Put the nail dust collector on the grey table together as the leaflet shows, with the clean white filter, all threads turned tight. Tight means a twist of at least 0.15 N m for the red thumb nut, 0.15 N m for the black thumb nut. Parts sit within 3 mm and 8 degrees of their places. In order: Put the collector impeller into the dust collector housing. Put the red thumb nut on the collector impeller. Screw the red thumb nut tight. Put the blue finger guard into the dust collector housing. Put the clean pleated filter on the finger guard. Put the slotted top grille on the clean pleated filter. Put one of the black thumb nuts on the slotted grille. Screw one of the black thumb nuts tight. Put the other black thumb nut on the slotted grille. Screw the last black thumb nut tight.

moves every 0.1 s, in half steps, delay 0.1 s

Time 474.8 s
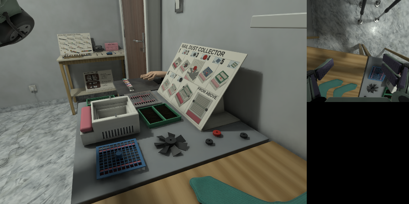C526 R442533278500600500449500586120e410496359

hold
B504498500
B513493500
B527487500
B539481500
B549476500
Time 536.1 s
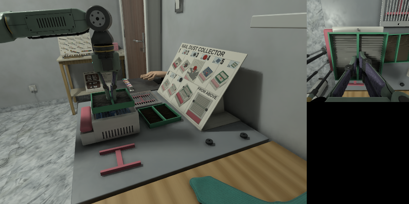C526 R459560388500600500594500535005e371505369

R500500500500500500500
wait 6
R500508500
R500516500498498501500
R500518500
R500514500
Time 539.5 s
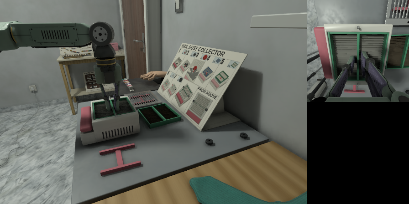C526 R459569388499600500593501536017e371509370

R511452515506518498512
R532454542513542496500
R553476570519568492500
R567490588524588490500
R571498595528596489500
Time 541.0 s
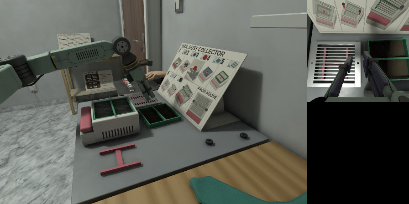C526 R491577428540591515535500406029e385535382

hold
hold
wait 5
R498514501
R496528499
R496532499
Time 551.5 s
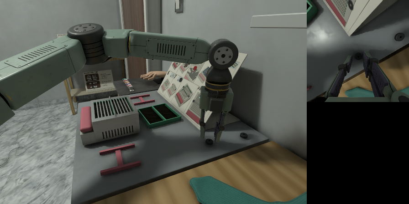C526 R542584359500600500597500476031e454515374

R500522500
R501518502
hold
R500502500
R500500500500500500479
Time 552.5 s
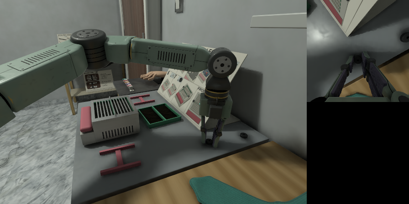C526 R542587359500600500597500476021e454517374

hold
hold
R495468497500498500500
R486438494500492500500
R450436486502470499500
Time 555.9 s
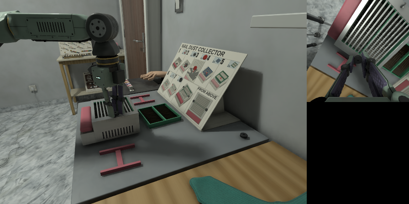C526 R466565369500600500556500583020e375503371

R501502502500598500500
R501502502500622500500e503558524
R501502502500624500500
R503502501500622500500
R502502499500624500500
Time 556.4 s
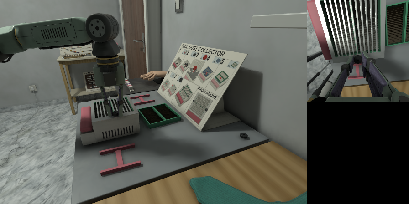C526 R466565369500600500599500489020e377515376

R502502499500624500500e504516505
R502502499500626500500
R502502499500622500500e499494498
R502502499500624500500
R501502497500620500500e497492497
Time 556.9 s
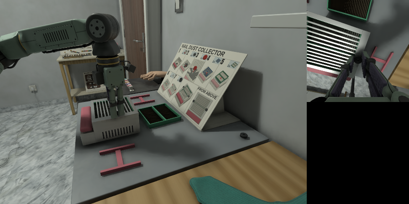C526 R466565369500600500542500409020e377518377

R501502497500622500500
R499502498500622500500e499496498
R499502498500622500500e496500499
R499502498500622500500e500502500
R499502498500624500500e500502500
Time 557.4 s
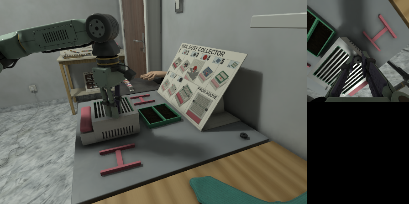C526 R466565369501600500429500429020e377518376

R499502498502622499500e497500499
R497502499502622499500e495498497
R497502499500624500500e501510502
R497502499501622502500e500500500
R497502499501622502500e498502501
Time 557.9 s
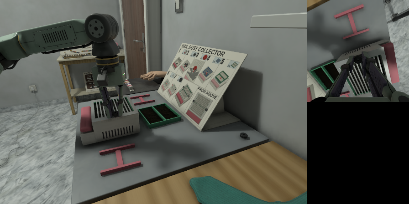C526 R466565369501600500405501532020e377519376

R498502501501622502500e499492498
R498502501501626502500
R498502501501614502500
R498502501500572500500e504520505
R498502501500528500500
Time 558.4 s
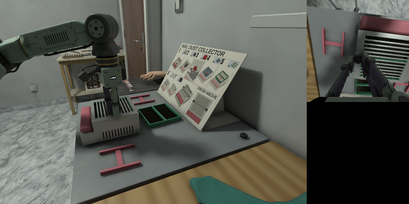C526 R466565369501600499464501593020e377522377

hold
hold
R498502501501498502510
R498502501501498502508
hold
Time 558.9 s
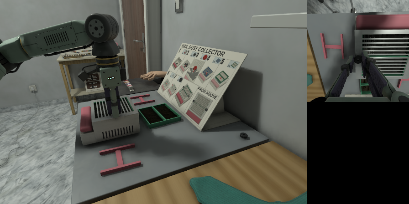C526 R466565369500600499466500594024e377522377

hold
R502498499502492499500
R502498499500450500500
R500500500500406500500
R500500500500382500500
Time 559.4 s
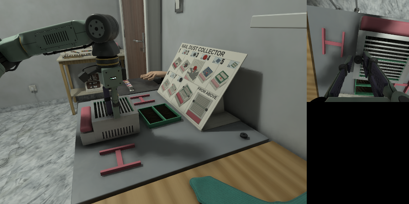C526 R466565369500600500436500577029e377518376

R500500500499378498500
R500498500499378498500
R501498502500378500500e496448480
R502500499500378500500e500460485
R501500502500378500500e502482493
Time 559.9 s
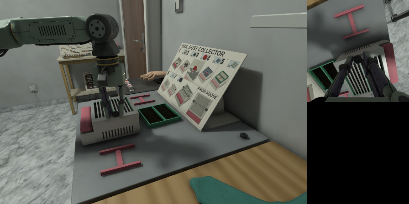C526 R466565369500600501403500477029e376506372

R500500500499376498500e498504501
R500500500499378498500e499498498
R500500500500378500500e500500500
R500500500500378500500e501494497
R501500502500376500500e499504503
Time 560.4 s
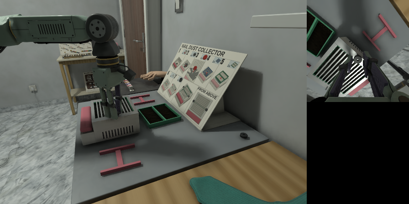C526 R466565369500600501489501401029e376506372

R498500501500378500500e499494498
R500500500499378498500e498502501
R500500500500380500500e498502501
R500500500500380500500e501504502
R498500501500376500500e499494496
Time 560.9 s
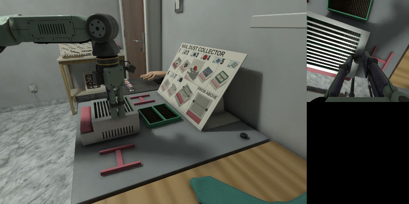C526 R466565369500600500577500437029e376506372

R498498501499376498500e499500498
R499498498499378498500e498504501
R501500497500378500500e500498500
R500502500500388500481e501508504
R500500500500428500500e500514506
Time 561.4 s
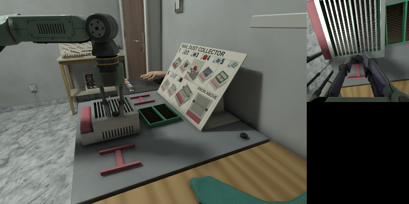C526 R466565369500600501591500541028e375506372

hold
R500500500500496500500
hold
hold
R500500500500508500500
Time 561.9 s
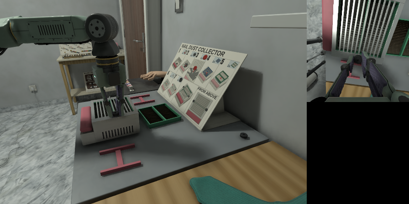C526 R466565369500600501586499551021e375507372

R500500500500550500500
R500500500500596500500
R500500500500618500500e508556520
R500500500500622500500
R500500500501622502500e507520508
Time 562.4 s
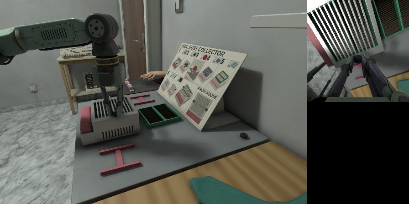C526 R466565369501600500597500474020e376517376

R500500500501622502500e503506503
R500500500500622500500e499494498
R500500500500626500500e500500500
R500500500501624502500e503498501
R500500500501622502500e501502502
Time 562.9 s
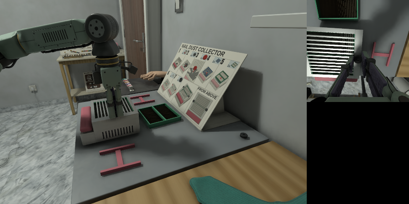C526 R466565369500600500507500400020e377518376

R500500500500622500500e500500500
R500500500500622500500e500500500
R500500500500624500500e501506502
R500500500500624500500e500500500
R500500500502622499500e500502500
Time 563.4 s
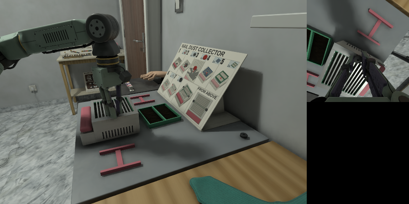C526 R466565369500600500420500440020e377518376

R500500500502624499500e497492497
R500500500500622500500
R500500500500624500500e499494498
R500500500500622500500e500500500
R500500500500624500500e497490497
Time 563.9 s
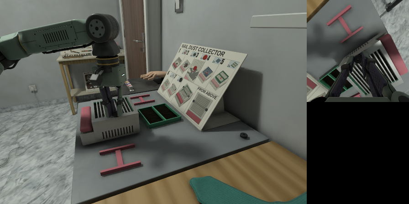C526 R466565369500600500418500557020e377518376

R500500500500624500500e498502501
R500502500500612500500
R500500500500574500500
R500500500502530499500
hold
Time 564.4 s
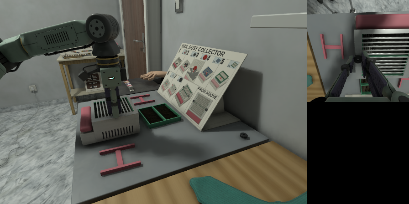C526 R466565369500600500470500595020e378521377

hold
R500500500500500500510
R500500500500500500508
hold
hold
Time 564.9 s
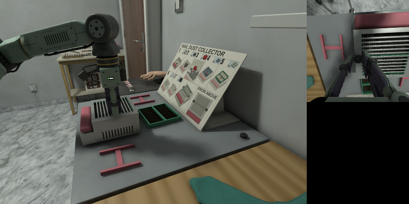C526 R466565369500600500470500595028e378521377

R500500500500492500500
R500500500500450500500
R500500500500404500500
R500500500500382500500e491450484
R500500500500378500500
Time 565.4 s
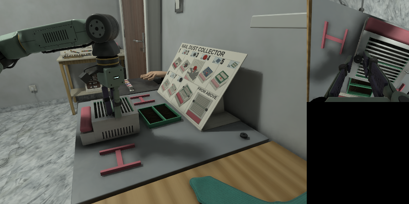C526 R466565369500600500416500555028e377515375

R500500500500376500500
R500500500499378498500
R501500502499376498500e496476489
R500500500500378500500e498486494
R500500500500376500500e500500500
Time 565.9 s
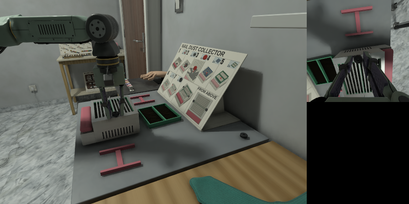C526 R466565369500600500414500448028e376506372

R500500500500376500500e498502501
R500500500499378498500e499508503
R498500501499376498500e497498497
R498500501500380500500e499498498
R500500500500378500500e501504502
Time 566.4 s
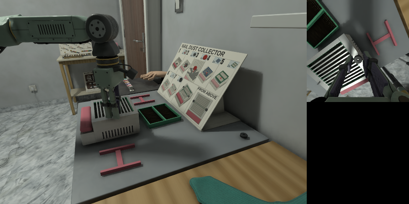C526 R466565369500600500498500400028e375506372

R502500499500378500500e498498501
R500500500500378500500e500498500
R498500501500376500500e499494496
R500500500499376498500e498506501
R500500500499378498500e497500499
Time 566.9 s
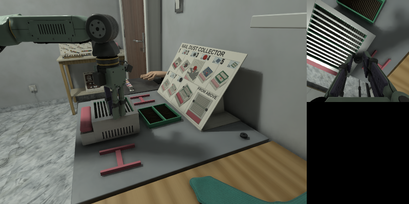C526 R466565369500600500590500456028e375506372

R500500500500380500500e501502502
R500500500498376501500e501492497
R500500500500386500481e501504502
R500500500500426500500
R501500497500474500500
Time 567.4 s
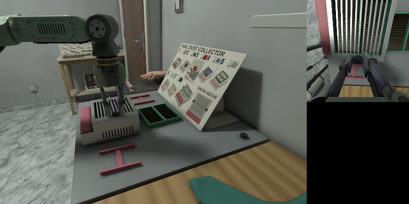C526 R466565369500600500587500550021e375506372

R500500500
R500500500500500500500
hold
R500500500500508500500
R500500500500550500500e502528512
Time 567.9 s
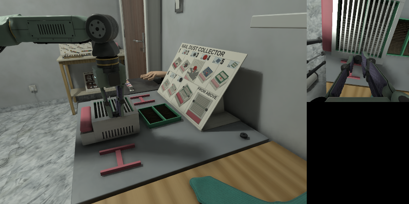C526 R466565369500600500587500549020e375506372

R500500500500596500500
R500500500500616500500
R500500500500624500500
R500500500500626500500
R500500500500624500500e504516505
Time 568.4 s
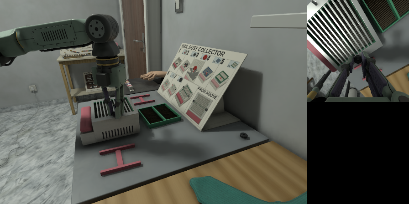C526 R466565369500600500582500443020e377518376

R500500500500622500500e503506501
R500500500500622500500e501492497
R500500500500624500500
R500500500500624500500e502496499
R500500500503624501500e503500501
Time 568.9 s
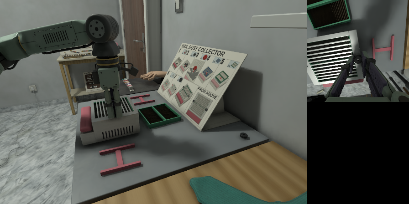C526 R466565369500600500484500401020e377519376

R500500500502622499500e501492497
R500500500500622500500e500500500
R500500500500622500500e500500500
R500500500502622499500e500502500
R500500500502620499500e499494498
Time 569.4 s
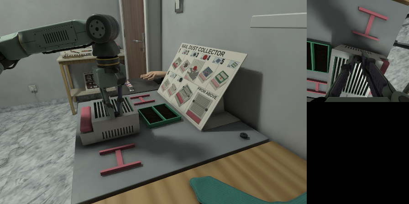C526 R466565369500600500404500471020e377518376

R500500500502622499500e497498499
R500500500500624500500e501506502
R500500500500622500500e500500500
R500500500500622500500e501506502
R500500500502622499500e499496498
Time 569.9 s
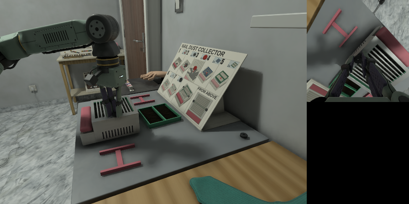C526 R466565369500600500424500565020e377519377

R500500500502616499500e500502500
R501500502500572500500
R501500502500530500500
hold
hold
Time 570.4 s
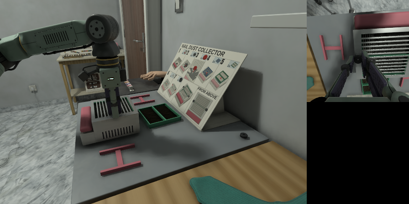C526 R466565369500600500471500596020e377520377

R500500500500498500510
R500500500500498500509
hold
hold
R500500500500492500500
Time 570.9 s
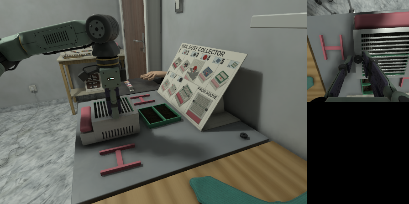C526 R466565369500600500470500595029e377520377

R500500500500452500500
R500500500500408500500
R500500500500386500500
R500500500500382500500e495452483
R501500502500382500500
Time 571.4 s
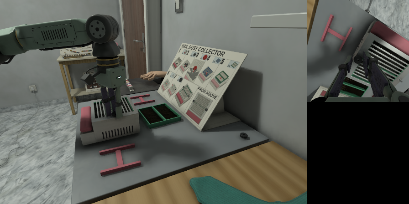C526 R466565369500600500408500538029e376511374

R501500502499382498500
R501500502499378498500e500482492
R500500500500380500500e499494498
R500500500500382500500e498502501
R500500500500382500500e499508503
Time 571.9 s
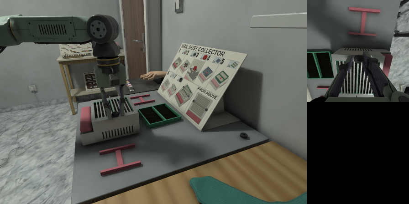C526 R466565369500600500425500434029e376506372

R500498500500380500500e498502501
R500500500500382500500e498500501
R498500501500382500500e497496499
R500500500500382500500e497508503
R500500500500378500500e499496498
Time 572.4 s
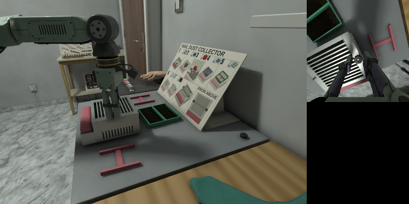C526 R466565369500600500523500403029e376506372

R500500500500380500500e498502501
R498500501500382500500e494492495
R500500500499380498500e497502499
R499500498500380500500e499498498
R499500498500382500500e499506503
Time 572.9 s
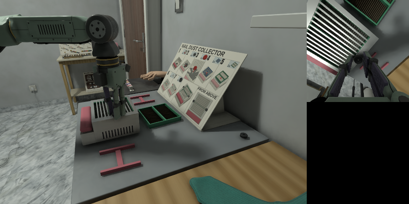C526 R466565369500600500597500476029e375506372

R500500500500382500500e502496499
R500500500500388500480e503506503
R500500500500426500500
hold
R500500500500496500500
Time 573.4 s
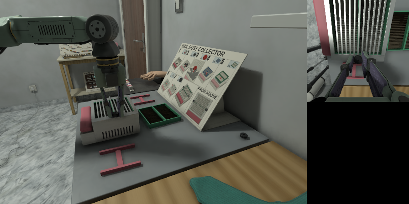C526 R466565369500600500592500539021e375506372

hold
hold
R500500500500508500500
R500500500500550500500
R500500500500596500500
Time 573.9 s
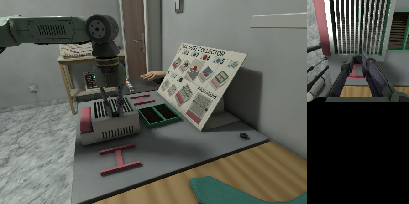C526 R466565369500600500597500526020e375508373

R500500500500620500500e506556521
R500500500500622500500
R500500500500622500500
R500500500500624500500e503510503
R500500500500622500500
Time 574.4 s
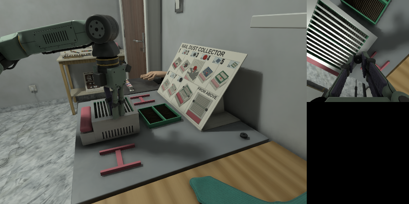C526 R466565369500600500558500418020e377518376

R500500500500620500500e497496499
R500500500500624500500e504500501
R500500500500624500500e501490497
R500500500502622499500e500502500
R500500500502622499500e497498499
